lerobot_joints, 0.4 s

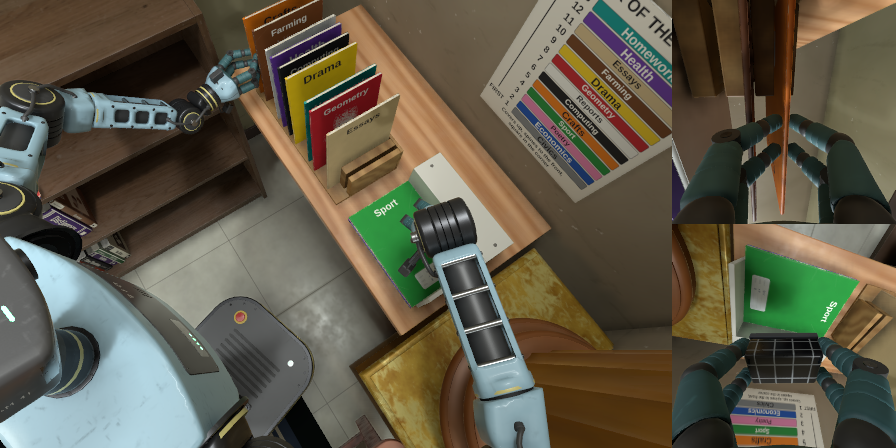R joints 100 55 -99 110 -102 75 148, 536 -201 1021, 34 0 -94, 2 100 0, 67, tips 19 -42 132, 19 42 132, -19 41 132, -19 -42 132. L joints 51 59 -93 74 -76 -44 71, 650 403 898, 100 -4 0, 4 100 -3, 3, tips 18 11 131, 19 -9 130, -19 -10 131, -19 10 132. Torso joints 725. Base. Camera 239 -181 1724, 25 18 -95, 65 -76 3
{"right_j1.pos": 100.0, "right_j2.pos": 54.9, "right_j3.pos": -99.0, "right_j4.pos": 109.9, "right_j5.pos": -101.7, "right_j6.pos": 75.4, "right_j7.pos": 148.0, "right_grip.pos": 60, "right_thumb_x.pos": 18.5, "right_thumb_y.pos": -41.6, "right_thumb_z.pos": 131.5, "right_index_x.pos": 18.6, "right_index_y.pos": 41.6, "right_index_z.pos": 131.9, "right_middle_x.pos": -18.6, "right_middle_y.pos": 41.4, "right_middle_z.pos": 131.9, "right_ring_x.pos": -18.6, "right_ring_y.pos": -41.8, "right_ring_z.pos": 132.0, "left_j1.pos": 50.7, "left_j2.pos": 58.8, "left_j3.pos": -92.9, "left_j4.pos": 74.0, "left_j5.pos": -75.8, "left_j6.pos": -44.1, "left_j7.pos": 71.4, "left_grip.pos": 3, "left_thumb_x.pos": 18.5, "left_thumb_y.pos": 10.7, "left_thumb_z.pos": 131.3, "left_index_x.pos": 18.6, "left_index_y.pos": -8.8, "left_index_z.pos": 129.8, "left_middle_x.pos": -18.6, "left_middle_y.pos": -10.3, "left_middle_z.pos": 131.0, "left_ring_x.pos": -18.6, "left_ring_y.pos": 10.0, "left_ring_z.pos": 131.6, "t1.pos": 725.4, "forward.pos": 0.0, "left.pos": 0.0, "turn_left.pos": 0.0}

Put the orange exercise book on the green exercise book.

{"right_j1.pos": 99.9, "right_j2.pos": 54.8, "right_j3.pos": -99.1, "right_j4.pos": 109.6, "right_j5.pos": -101.7, "right_j6.pos": 75.2, "right_j7.pos": 147.8, "right_grip.pos": 47, "right_thumb_x.pos": 18.6, "right_thumb_y.pos": -22.9, "right_thumb_z.pos": 130.1, "right_index_x.pos": 17.6, "right_index_y.pos": 10.7, "right_index_z.pos": 126.8, "right_middle_x.pos": -19.6, "right_middle_y.pos": 11.3, "right_middle_z.pos": 126.0, "right_ring_x.pos": -19.6, "right_ring_y.pos": -9.8, "right_ring_z.pos": 126.0, "left_j1.pos": 50.8, "left_j2.pos": 58.0, "left_j3.pos": -92.7, "left_j4.pos": 73.4, "left_j5.pos": -75.3, "left_j6.pos": -43.9, "left_j7.pos": 71.0, "left_grip.pos": 0, "left_thumb_x.pos": 18.5, "left_thumb_y.pos": -11.1, "left_thumb_z.pos": 118.1, "left_index_x.pos": 18.6, "left_index_y.pos": 20.6, "left_index_z.pos": 110.7, "left_middle_x.pos": -18.6, "left_middle_y.pos": 21.1, "left_middle_z.pos": 110.2, "left_ring_x.pos": -18.6, "left_ring_y.pos": -23.1, "left_ring_z.pos": 109.2, "t1.pos": 725.5, "forward.pos": 0.0, "left.pos": 0.0, "turn_left.pos": 0.0}
